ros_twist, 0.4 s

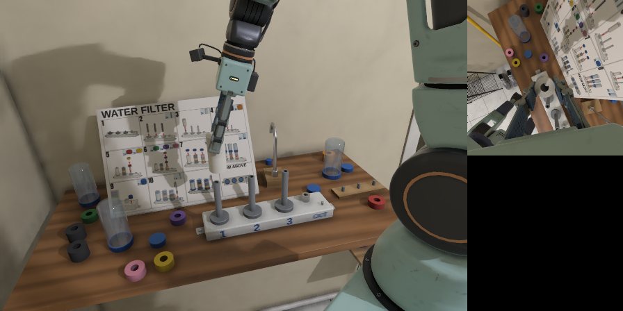R 480 -30 1094, 20 24 -95, 77 -64 0, 40. Base. Camera 0 335 1367, 67 -58 -47, -68 -74 -5

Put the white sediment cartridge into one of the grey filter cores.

twist: {linear: {x: -0.046, y: 0.055, z: -0.015}, angular: {x: 0.00, y: 0.00, z: 0.00}}
gripper: {position: 0.031}
cmd_vel: {linear: {x: 0.000, y: 0.000}, angular: {z: 0.000}}
